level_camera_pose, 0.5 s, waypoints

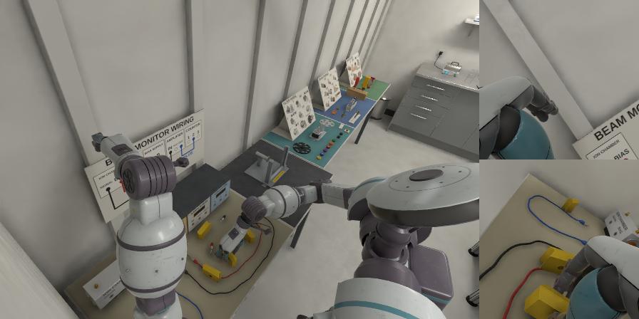R 46 1061 614, -4 100 4, -78 -1 -63, 19, tips 21 38 153, 31 76 154, 6 77 155. L -293 503 542, -39 85 36, 62 53 -57, 119, tips 21 14 152, 30 -130 154, 6 -130 154. Base. Camera 1113, 5 64 77, 100 -9 0
R511765403496600504422499437019t500500500i500500500m500500500 L427626386461585536562553443119t500500500i500500500m500500500 B500500500

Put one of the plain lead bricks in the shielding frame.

R512753404495600504426499433004t504533487i499477491m501487494 L427626385
